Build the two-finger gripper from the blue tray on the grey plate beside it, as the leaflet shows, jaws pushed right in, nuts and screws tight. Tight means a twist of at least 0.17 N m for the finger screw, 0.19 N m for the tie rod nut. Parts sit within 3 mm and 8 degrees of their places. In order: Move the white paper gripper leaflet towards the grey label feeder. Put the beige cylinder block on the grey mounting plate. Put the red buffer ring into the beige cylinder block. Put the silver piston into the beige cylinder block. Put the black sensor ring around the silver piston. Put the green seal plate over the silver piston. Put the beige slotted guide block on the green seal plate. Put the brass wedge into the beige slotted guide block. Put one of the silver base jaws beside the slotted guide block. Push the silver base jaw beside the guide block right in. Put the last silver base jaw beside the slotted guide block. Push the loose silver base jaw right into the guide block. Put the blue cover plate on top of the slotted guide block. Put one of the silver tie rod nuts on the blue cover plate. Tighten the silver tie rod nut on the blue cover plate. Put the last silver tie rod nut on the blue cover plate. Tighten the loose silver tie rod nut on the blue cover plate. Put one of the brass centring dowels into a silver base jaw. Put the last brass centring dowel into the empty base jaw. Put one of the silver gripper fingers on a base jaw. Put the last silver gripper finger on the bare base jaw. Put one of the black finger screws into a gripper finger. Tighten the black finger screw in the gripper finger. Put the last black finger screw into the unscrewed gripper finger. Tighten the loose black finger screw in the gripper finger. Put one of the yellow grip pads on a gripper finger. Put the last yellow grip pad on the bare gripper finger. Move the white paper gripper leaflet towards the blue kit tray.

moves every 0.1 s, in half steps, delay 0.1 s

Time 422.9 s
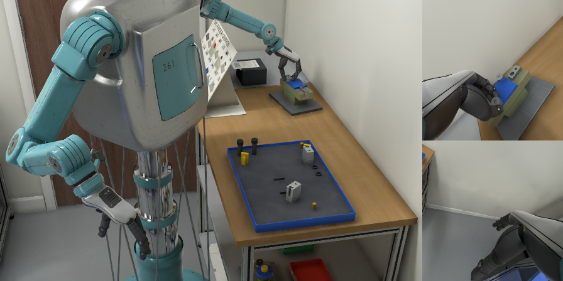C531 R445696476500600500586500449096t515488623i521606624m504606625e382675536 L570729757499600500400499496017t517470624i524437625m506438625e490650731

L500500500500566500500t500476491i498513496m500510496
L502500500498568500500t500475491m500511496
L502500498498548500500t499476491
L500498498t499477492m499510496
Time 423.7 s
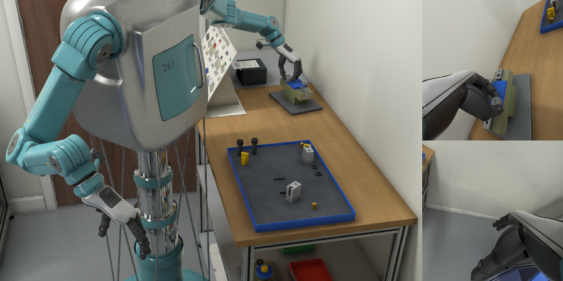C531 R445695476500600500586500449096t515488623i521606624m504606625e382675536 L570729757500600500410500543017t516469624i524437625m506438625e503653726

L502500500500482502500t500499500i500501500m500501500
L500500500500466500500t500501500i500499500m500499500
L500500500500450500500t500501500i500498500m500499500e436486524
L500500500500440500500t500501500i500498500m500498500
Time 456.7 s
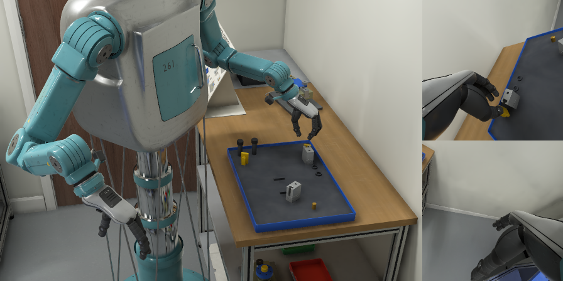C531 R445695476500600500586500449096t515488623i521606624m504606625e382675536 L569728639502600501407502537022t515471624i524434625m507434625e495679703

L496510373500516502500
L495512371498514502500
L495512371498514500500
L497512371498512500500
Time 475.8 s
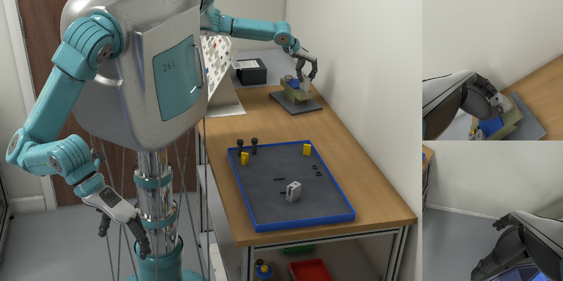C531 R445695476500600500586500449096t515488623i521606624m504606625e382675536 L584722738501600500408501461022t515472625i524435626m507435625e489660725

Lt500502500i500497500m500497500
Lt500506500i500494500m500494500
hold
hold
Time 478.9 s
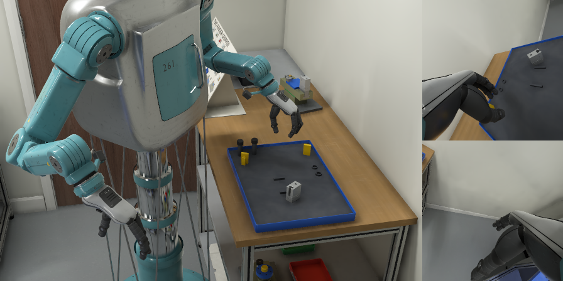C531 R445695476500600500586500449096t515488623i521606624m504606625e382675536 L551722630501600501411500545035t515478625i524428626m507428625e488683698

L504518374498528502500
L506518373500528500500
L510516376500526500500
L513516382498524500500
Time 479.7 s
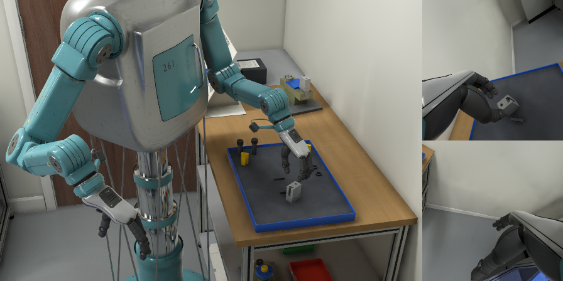C531 R445695476500600500586500449096t515488623i521606624m504606625e382675536 L554730586500600501430500572035t515478625i524428626m507428625e504687667

hold
hold
hold
L502520502
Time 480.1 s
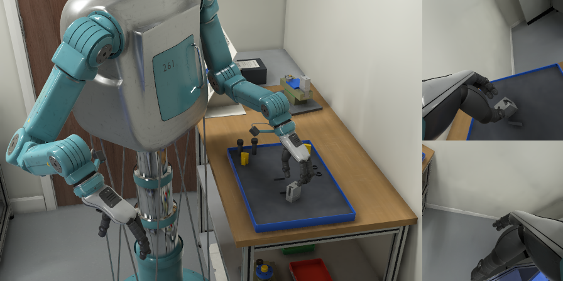C531 R445695476500600500586500449096t515488623i521606624m504606625e382675536 L554731585500600500430500572035t515478625i524428626m507428625e504687667

L499538504
L500540502
L500532500
L500520500
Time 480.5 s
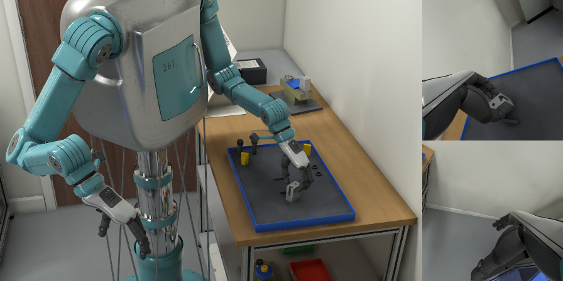C531 R445695476500600500586500449096t515488623i521606624m504606625e382675536 L554739586500600500430500572035t515478625i524428626m507428625e503688667

hold
hold
L500500500
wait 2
Lt500493500i500506500m500505500
hold
Lt500493500i500506500m500505500
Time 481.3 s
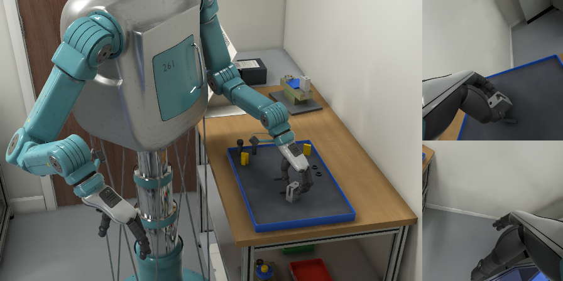C531 R445695476500600500586500449096t515488623i521606624m504606625e382675536 L554740586500600500430500572033t515477625i524429626m507429625e502688667

Lt500494500i500506500m500505500
Lt500495500i500507500m500505500
Lt500500499i499501499m500502500
Lt500493498i499504499m499502499
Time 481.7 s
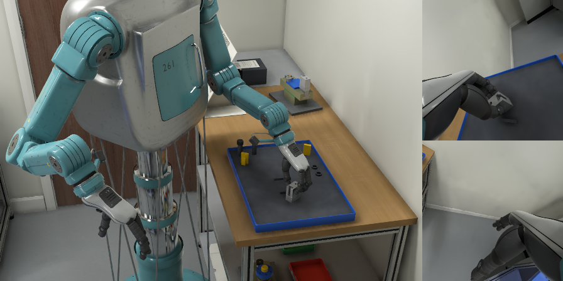C531 R445695476500600500586500449096t515488623i521606624m504606625e382675536 L554740586500600500430500572021t515471625i525436626m507435626e502688667

Lt501486496i499506498m499504498
Lt502481494i499509497m499506497
Lt502483495
L501488504500498500500t502483495i498509497m500507497
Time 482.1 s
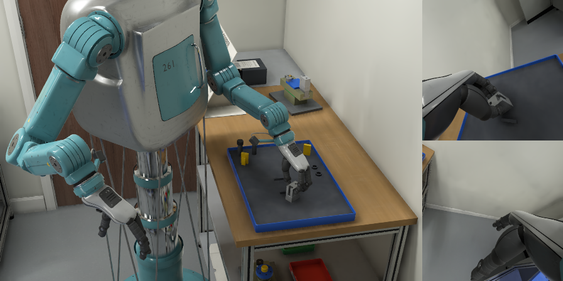C531 R445695476500600500586500449096t515488623i521606624m504606625e382675536 L554740586500600500430500572019t515469624i524436626m506435625e502688667

L502468513500496500500
L504460540500488498500
L507468579500478500500
L511478608500468500500
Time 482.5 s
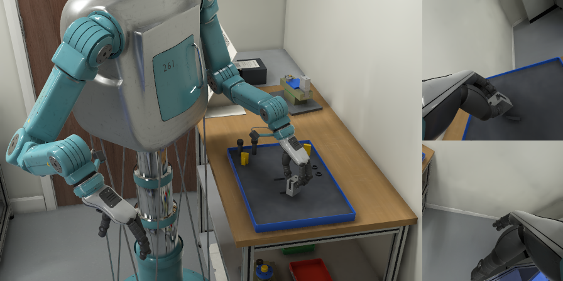C531 R445695476500600500586500449096t515488623i521606624m504606625e382675536 L555735589500600500427500569019t515470624i524436626m506435625e501688670

L513482621500466500500
L513482623500466500500e466486579
L513482623500466500500e467482577
L513482623502466500500e466478571
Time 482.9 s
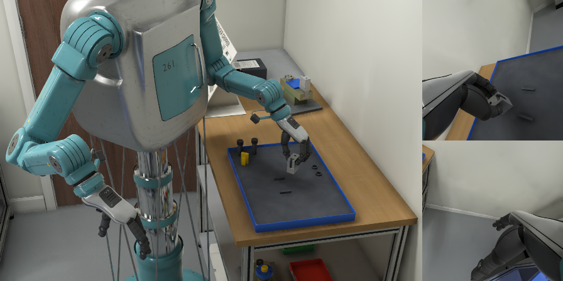C531 R445695476500600500586500449096t515488623i521606624m504606625e382675536 L557730617500600499412501547019t515470624i524436626m506435625e492685690

L513482623502468500500
L513482623502470500500
L513482623502470500500
L513482623500472500500
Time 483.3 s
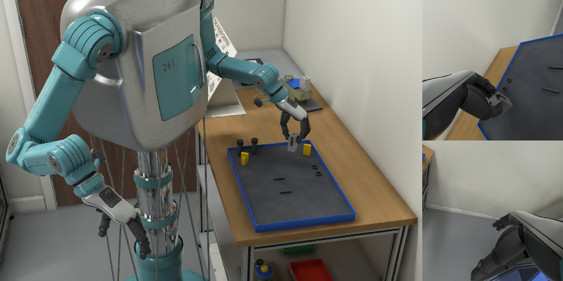C531 R445695476500600500586500449096t515488623i521606624m504606625e382675536 L560726643500600500403500525019t515470624i524436626m506435625e485679704

L513482623500472500500
L513482623502474500500
L513484623502476500500
L513484623502476500500
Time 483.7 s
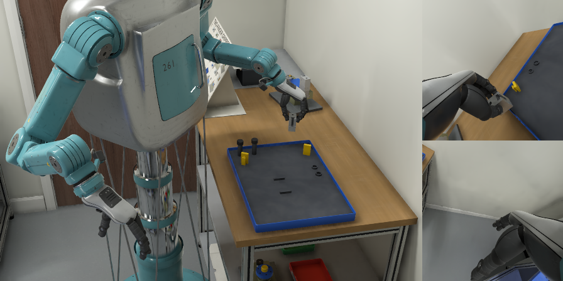C531 R445695476500600500586500449096t515488623i521606624m504606625e382675536 L562722669500600499400500506019t515470624i524436626m506435625e478671715

L513484623502476500500
L513484623500478500500
L512484625500480498500e483460533
L512484625502482498500e488460532
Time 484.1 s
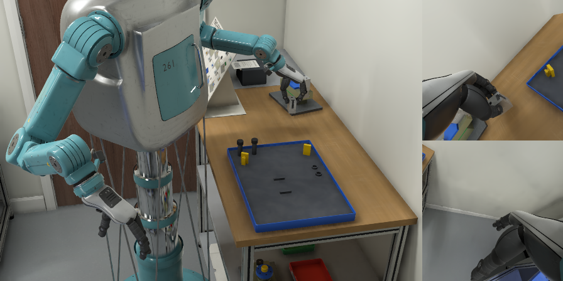C531 R445695476500600500586500449096t515488623i521606624m504606625e382675536 L565719695500600499401500490019t515470624i524436626m506435625e473663722

L513484623502482500500e495462527
L513486623500482500500e499466524
L513486623500484500500
L513486623502486500500
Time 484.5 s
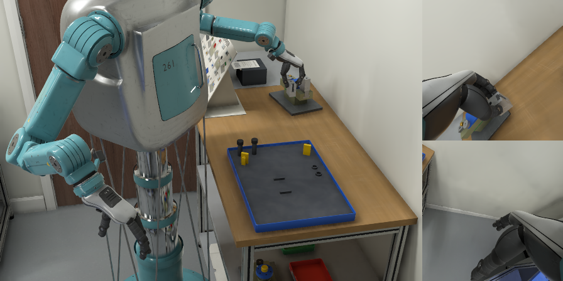C531 R445695476500600500586500449096t515488623i521606624m504606625e382675536 L567716718500600499402500478019t515470624i524436626m506435625e472657727

L515484623502486498500e513490507
L513486623502488498500e519494506
L511486622500490500500e528484512
L512490618500490500500e538478514
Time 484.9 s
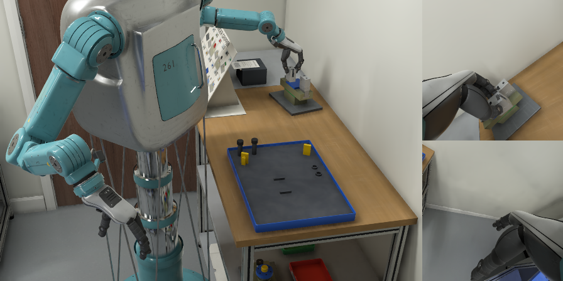C531 R445696476500600500586500449096t515488623i521606624m504606625e382676536 L570713748500600499405500468019t515470624i524436626m506435625e477652731

L512500606502490500500e543482508
L507516577502494500500e536494501
L503532537e525508495
L500532508e511510494
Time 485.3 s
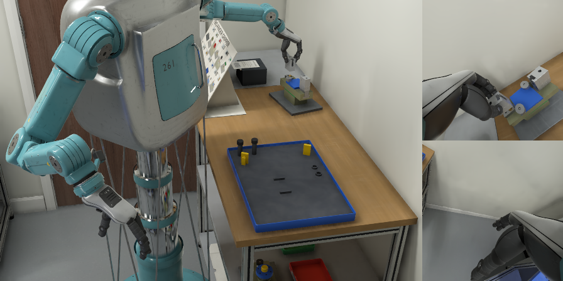C531 R445695476500600500586500449096t515488623i521606624m504606625e382675536 L572714766500600499407500463019t515470624i524436626m506435625e484649732

L500516500
L500504500
hold
hold
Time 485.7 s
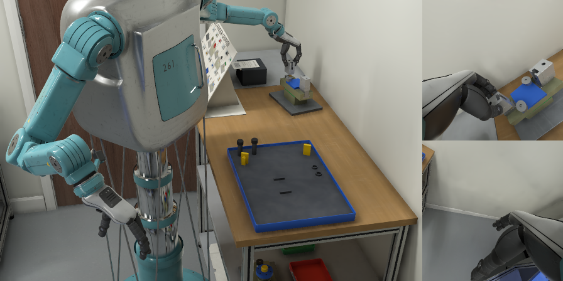C531 R445695476500600500586500449096t515488623i521606624m504606625e382675536 L572718767500600499407500463019t515470624i524436626m506435625e486651731

hold
L499504496500496498500
L499508496
L500508498
L500508500500498500500
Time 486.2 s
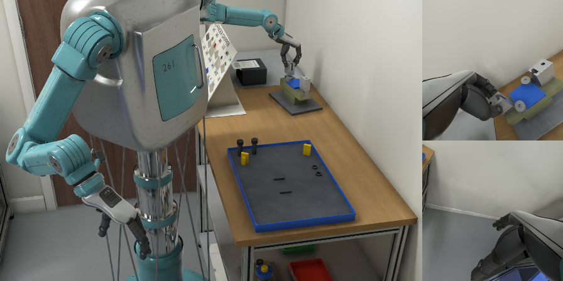C531 R445695476500600500586500449096t515488623i521606624m504606625e382675536 L572719767501600500408501462019t515470624i524436626m506435625e486652731

L500508500
L500506500
L500504498
hold
